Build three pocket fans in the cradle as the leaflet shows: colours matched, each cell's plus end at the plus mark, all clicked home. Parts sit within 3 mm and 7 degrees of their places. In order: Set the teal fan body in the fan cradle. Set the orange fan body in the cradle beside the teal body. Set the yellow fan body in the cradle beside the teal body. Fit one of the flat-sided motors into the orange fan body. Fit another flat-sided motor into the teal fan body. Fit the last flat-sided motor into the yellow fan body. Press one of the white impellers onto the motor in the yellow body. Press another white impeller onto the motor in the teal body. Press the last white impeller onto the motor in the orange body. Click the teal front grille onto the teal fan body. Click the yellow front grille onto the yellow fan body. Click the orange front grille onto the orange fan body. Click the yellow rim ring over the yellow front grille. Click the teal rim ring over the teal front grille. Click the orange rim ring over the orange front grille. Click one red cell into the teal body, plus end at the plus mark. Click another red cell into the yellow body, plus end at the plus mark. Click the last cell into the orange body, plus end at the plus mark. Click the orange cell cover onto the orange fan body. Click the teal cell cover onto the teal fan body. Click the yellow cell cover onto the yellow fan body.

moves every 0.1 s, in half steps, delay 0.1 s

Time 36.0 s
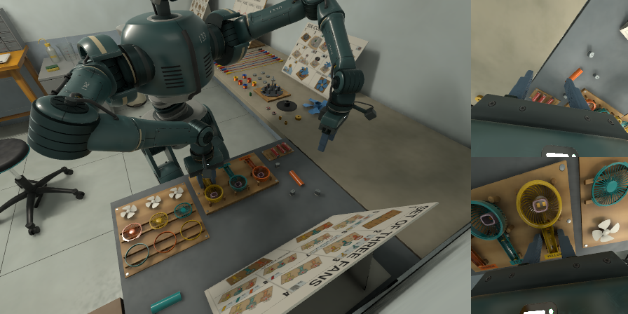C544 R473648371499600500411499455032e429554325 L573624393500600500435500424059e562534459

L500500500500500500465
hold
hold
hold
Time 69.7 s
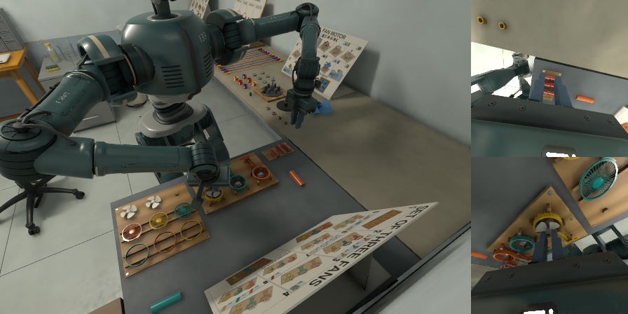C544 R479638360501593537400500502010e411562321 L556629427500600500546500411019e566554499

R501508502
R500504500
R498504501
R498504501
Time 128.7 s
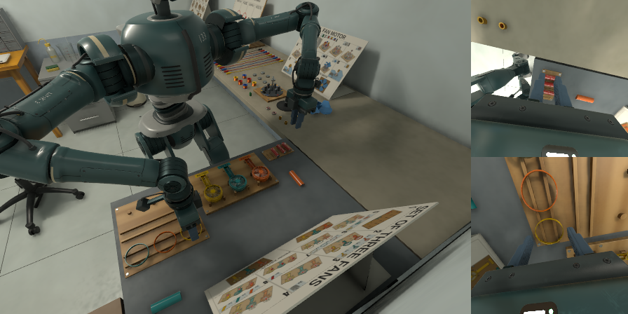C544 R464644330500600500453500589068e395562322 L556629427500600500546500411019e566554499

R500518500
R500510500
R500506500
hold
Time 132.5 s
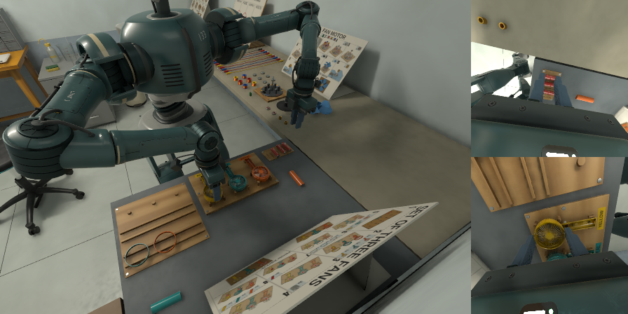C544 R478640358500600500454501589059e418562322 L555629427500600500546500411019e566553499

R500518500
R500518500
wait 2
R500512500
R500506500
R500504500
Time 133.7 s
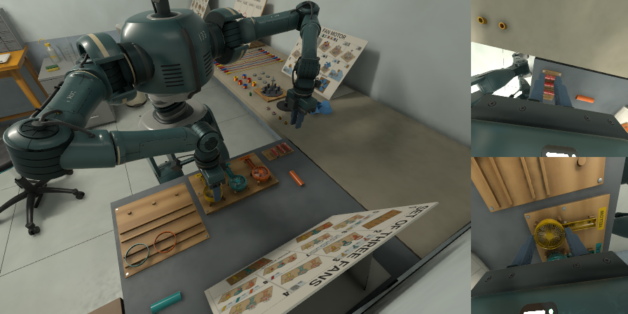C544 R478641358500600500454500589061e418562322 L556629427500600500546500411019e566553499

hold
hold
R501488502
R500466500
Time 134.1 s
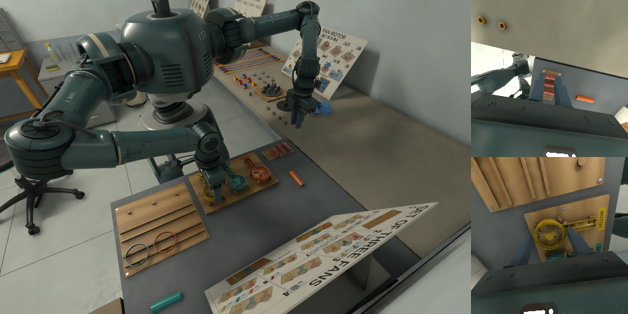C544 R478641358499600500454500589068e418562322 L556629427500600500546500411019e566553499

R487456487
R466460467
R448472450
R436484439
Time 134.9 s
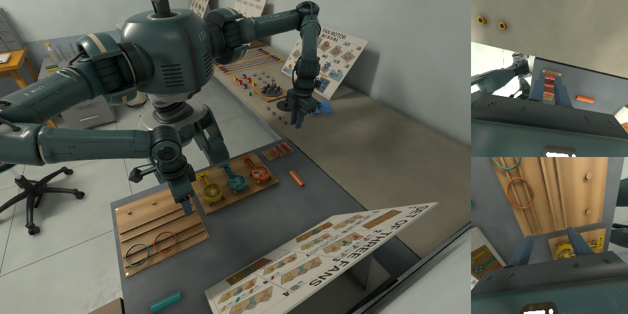C544 R458631339500600501454499589068e390557323 L556629427500600500546500411019e566553499

R429500433
R429502433
R431508432
R432516434
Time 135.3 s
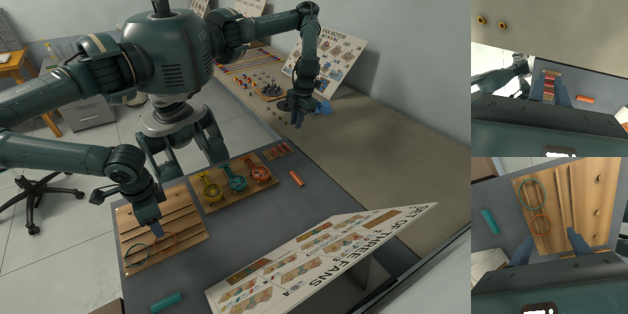C544 R443631324500600500454500589068e372560330 L556629427500600500546500411019e566553499

R441528444
R457538459
R473540477
R488532489
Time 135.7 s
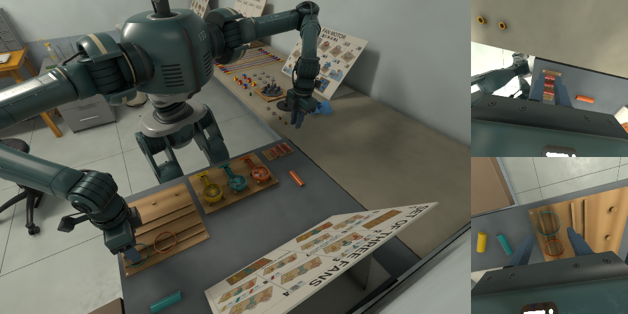C544 R431638313500600501454499589068e363562335 L556629427500600500546500411019e566553499

R497520497
R500510500
R500504500
hold
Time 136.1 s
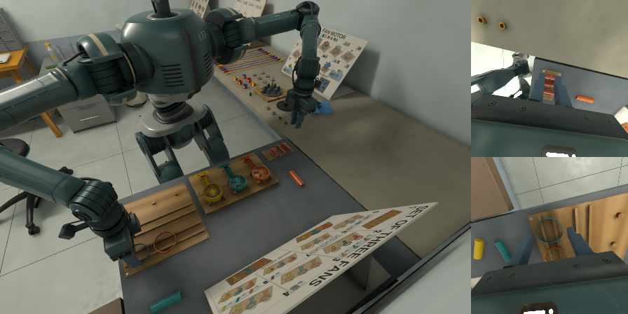C544 R430642313500600500454500589068e363563335 L556629427500600500546500411019e566553499

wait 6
R501508502
R501518502
R500524500
R500522500
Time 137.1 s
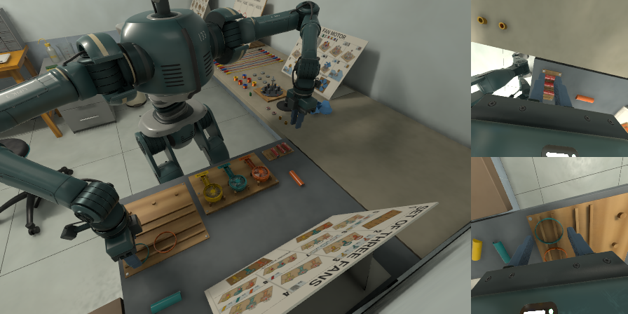C544 R431644313500600500454500589068e364563334 L556629427500600500546500411019e566553499

R500516500e506498494
R500512500e505496496
Re503496497
hold
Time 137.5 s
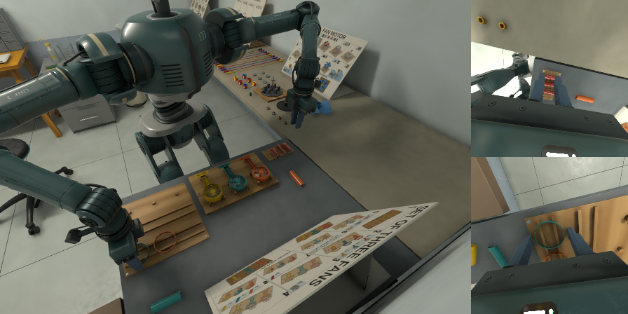C544 R431648313500600500454500589068e365563333 L556629427500600500546500411019e566553499

R500500500
hold
hold
R500500500500500500460
R500500500500500500460
R500500500500500500460
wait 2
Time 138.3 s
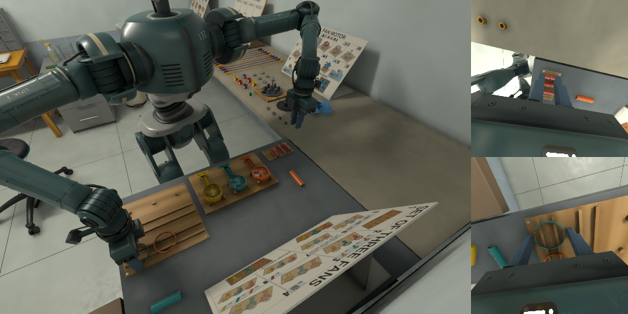C544 R431648313500600500454500589063e366563333 L556629427500600500546500411019e566553499

R500500500500500500460
R500500500500500500490
R500500500500500500490
R501488502500500500490
R503468503
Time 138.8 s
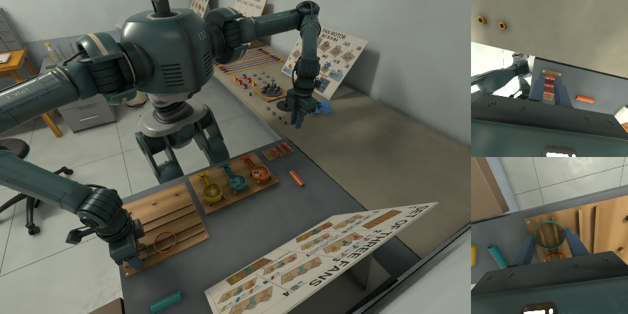C544 R431648313500600500454500589059e365563334 L556629427500600500546500411019e566553499

R520456515
R543458534
R563470551
R575482560
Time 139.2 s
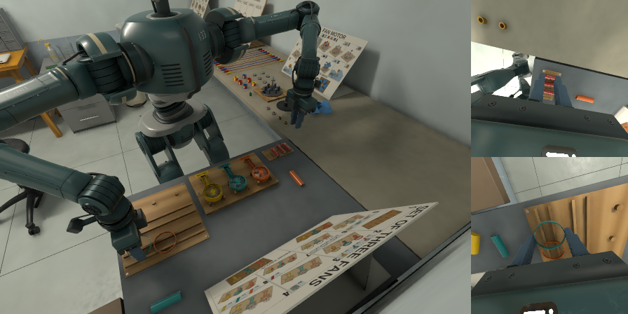C544 R435640317500600500454500589059e366562333 L555629427500600500546500411019e566553499

R576492565
R579496566e577488466
R579496566502502499500e589486468
R578496565
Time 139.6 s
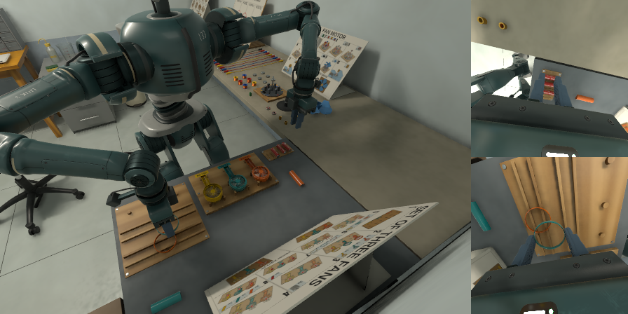C544 R452637330499600500454500589059e381560326 L556629427500600500546500411019e566553499

R578498565
R579498566
R581496566e603496493
R580496564
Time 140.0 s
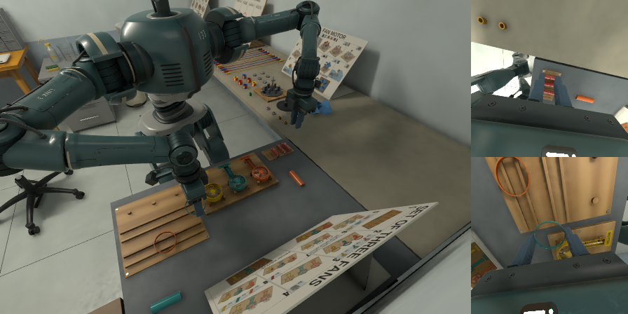C544 R469637344499600500455500589059e402559321 L556629427500600500546500411019e566553498

R578496563
R578498565
R573500560501502497500
R561502551
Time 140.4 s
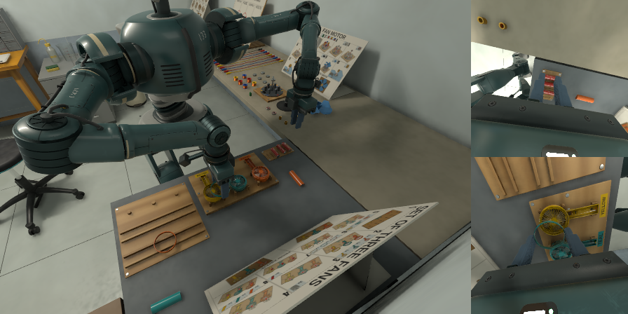C544 R489636360499600500455500589059e430560324 L555629427500600500546500411019e566553499

R544506538
R529508524e536500513
R515508512
R508506504500500500500 L500500500
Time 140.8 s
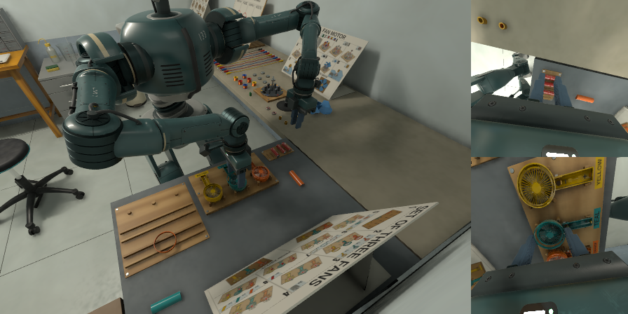C544 R497637367500600500456500590059e438561327 L556629427500600500546500411019e566553499

R503504501
hold
hold
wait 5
R499504498
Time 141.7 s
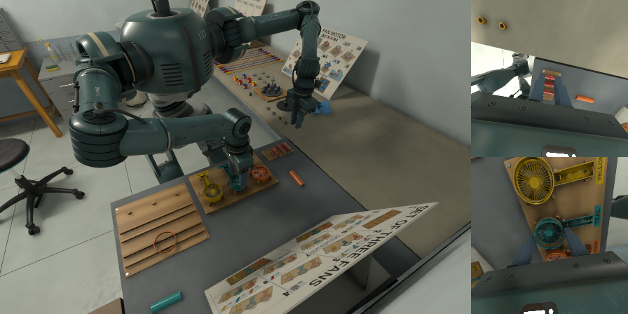C544 R498638368500600500456500590059e439561328 L556629427500600500546500411019e566552499

R499508498
R499510498
R500510500
R500510500
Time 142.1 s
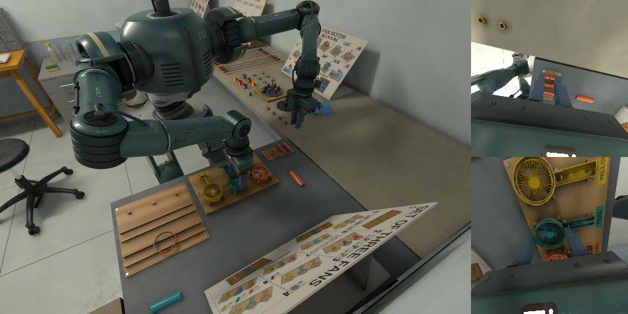C544 R498639368500600500456500590059e439562328 L556629427500600500546500411019e566552499

R500512500
R500512500
R498516501
R498518501
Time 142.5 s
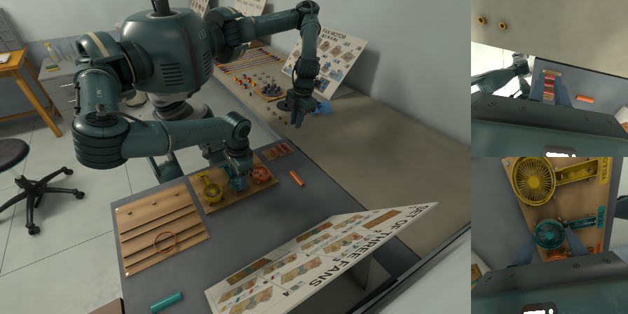C544 R498640368500600500456501590059e439563328 L555629427500600500546500411019e566552499

R498518501
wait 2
R500512500
R500506500
R500504500
R500502500
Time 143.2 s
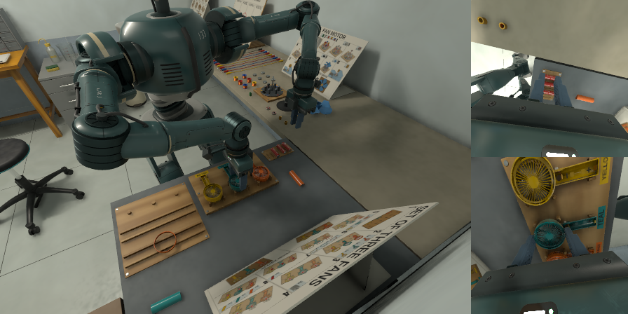C544 R498641368500600500456500590059e439563328 L555629427500600500546500411019e566552499

hold
hold
R498502501500500500510
R498502501500500500509
R500500500
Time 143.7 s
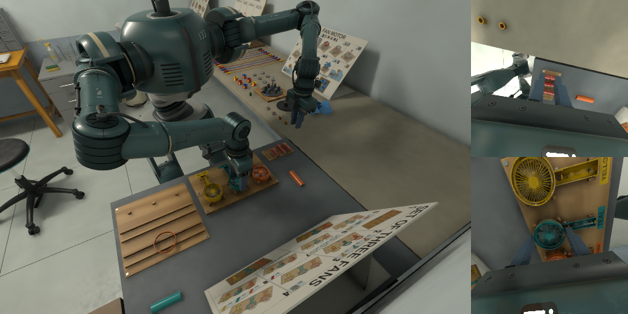C544 R498641368500600500456500590068e439563328 L556629427500600500546500411019e566552499

hold
R500488500
R500468500
R485462486
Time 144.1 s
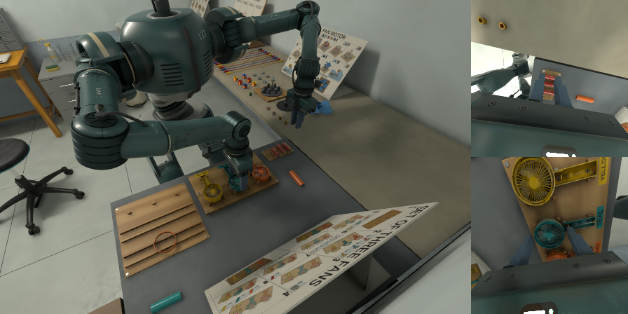C544 R498638368500600500456500590068e439561327 L556629427500600500546500411019e566552499

R462472462
R442486446
R432494436500498500500
R430498435
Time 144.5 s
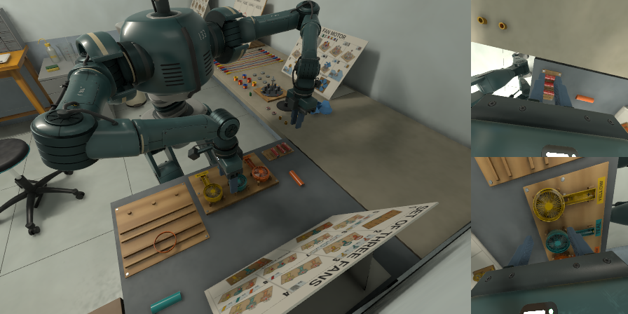C544 R487633357501600500455500589068e423559323 L556629427500600500546500411019e566552499

R428500435
R427502434e408492497
R429500433
R430500435
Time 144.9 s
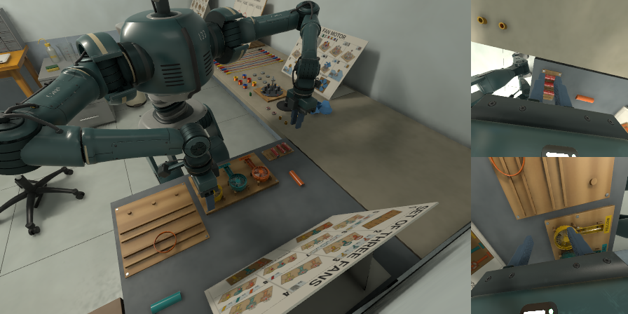C544 R473634344501600500455500589068e407558321 L556629427500600500546500411019e566553499

R428500435499498503500
R427504434
R429510433
R438520440
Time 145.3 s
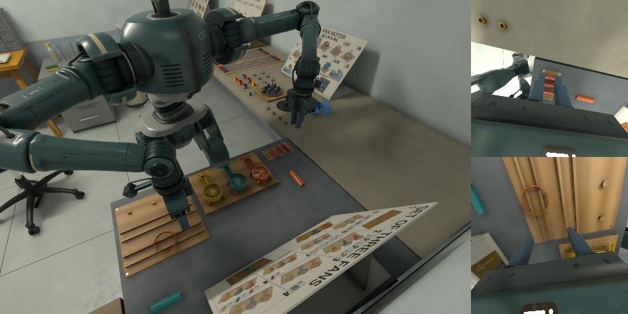C544 R457634330500600500454500589068e388559324 L556629427500600500546500411019e566553499

R451528455
R467530471
R485528486
R494520496
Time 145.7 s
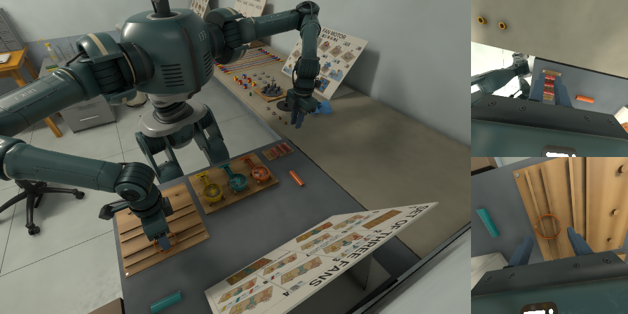C544 R448640321500600500454499589068e377561327 L556629427500600500546500411019e566553499

R499510498
R500504500
R500502500
hold
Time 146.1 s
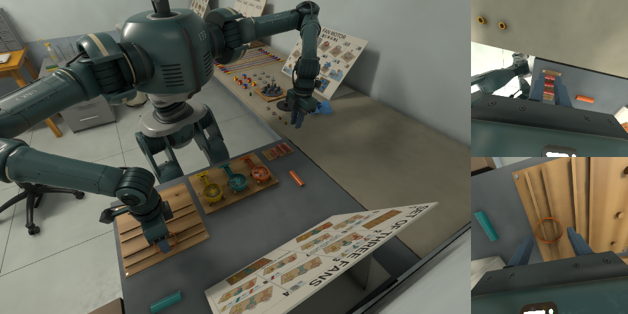C544 R447642321500600500454500589068e377562327 L556629427500600500546500411019e566553499

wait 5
R500508500
R500518500
R500522500e507502496
R500522500e507498496
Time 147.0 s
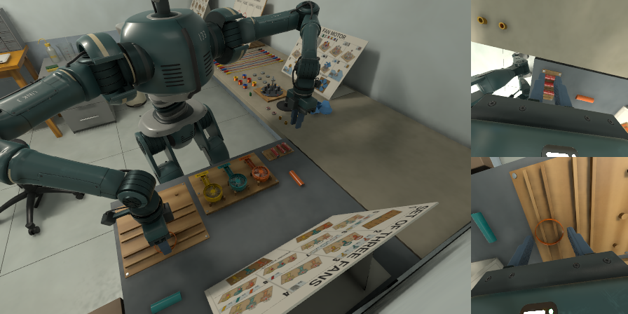C544 R447645321499600500454499589068e378563327 L556629427500600500546500411019e566553499

R503516501
R501510502
R500506500
hold
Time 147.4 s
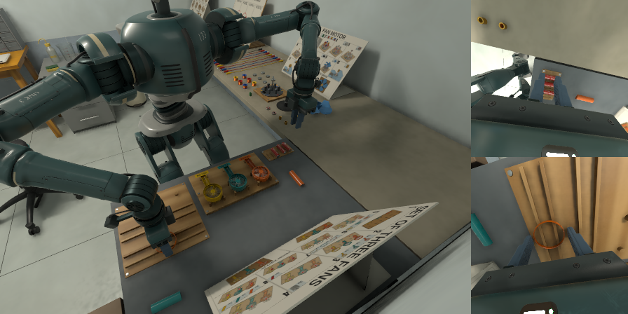C544 R447648321500600500454500589068e379563326 L556629427500600500546500411019e566553499

R500502500
hold
hold
hold
R500498500499498498460
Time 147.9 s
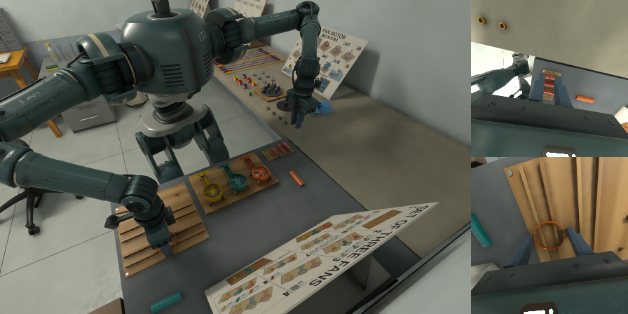C544 R447648321500600500454500589068e379563326 L556629427500600500546500411019e566553499

R500498500499498498460
R500500500500500500460
R500500500500500500490
R503488501500500500490
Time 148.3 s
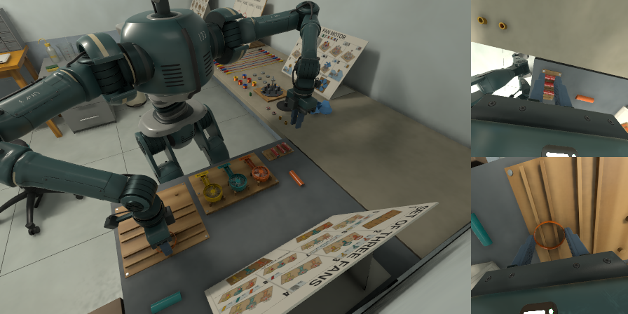C544 R447648321500600500453500589059e379563326 L556629427500600500546500411019e566553499

R506468506500500500490
R523456520
R546460537
R566470552
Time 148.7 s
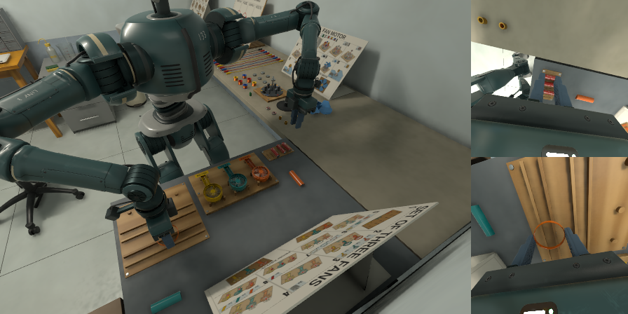C544 R453640326500600500453500589059e382561325 L555629427500600500546500411019e566553499

R577482561e581490477
R581492566e594488479
R583496565502502499500
R583496565
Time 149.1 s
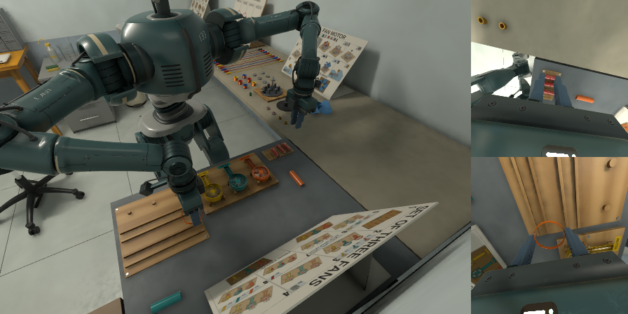C544 R470637339500600500454500589059e402559321 L556629427500600500546500411019e566553499

R581498566
R581498566
R583496565
R583496565e600500522
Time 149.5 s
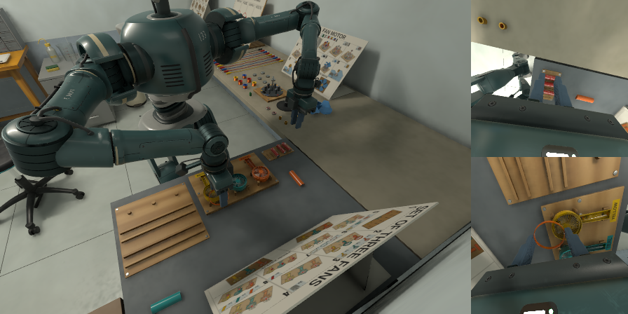C544 R486637352500600500454500589059e418560322 L556629427500600500546500411019e566553499

R581496566
R581496566
R581498566
R575500561
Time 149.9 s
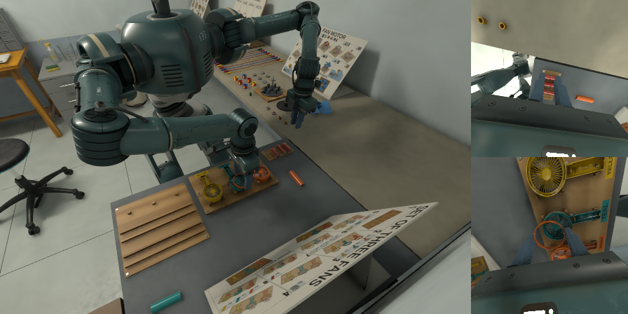C544 R504636366500600500454500589059e440561328 L556629427500600500546500411019e566553499

R563504551
R548506537
R531508523
R517506513
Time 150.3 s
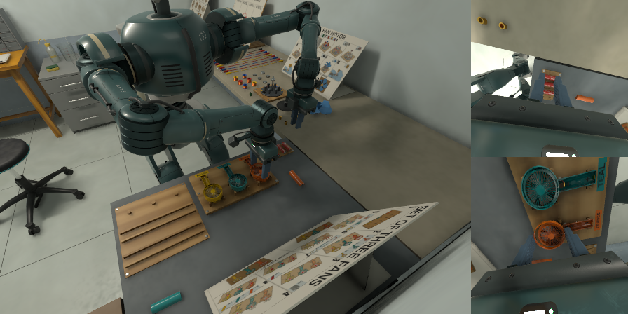C544 R517637377500600500454500589059e455563337 L556629427500600500546500411019e566553499

R506504506
R503504501
hold
hold
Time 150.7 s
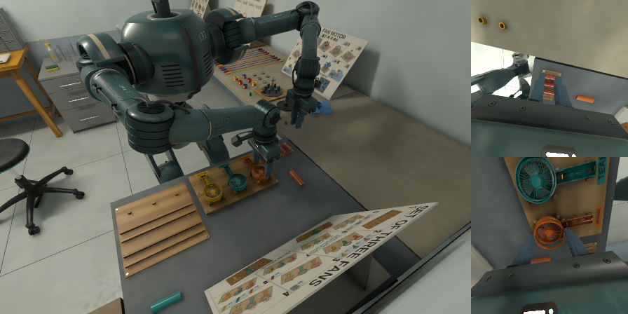C544 R518638378500600500454500589059e457564339 L556629427500600500546500411019e566553499

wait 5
R497504499
R497508497
R497510497
R499508498
